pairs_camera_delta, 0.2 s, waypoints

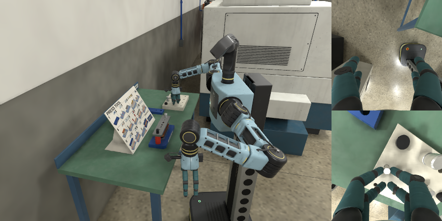R 80 -70 1864, 3 88 47, -25 -45 86, 11, tips 19 -13 131, 19 14 131, -19 9 130, -19 -9 130. L 90 268 888, 3 88 47, -1 -47 88, 112, tips 19 66 131, 19 -66 131, -19 -66 131, -19 66 131. Base. Camera 1738, -3 -88 -47

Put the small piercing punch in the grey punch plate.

R: position x=+0 y=-2 z=-1 grip=-11 thumb thumb_x=+0 thumb_y=+12 thumb_z=-6 index index_x=+0 index_y=-19 index_z=-9 middle middle_x=+0 middle_y=-15 middle_z=-8 ring ring_x=+0 ring_y=+14 ring_z=-7 | L: position x=+0 y=+0 z=+0 | base forward=+0 left=+0 turn_left=+0.0
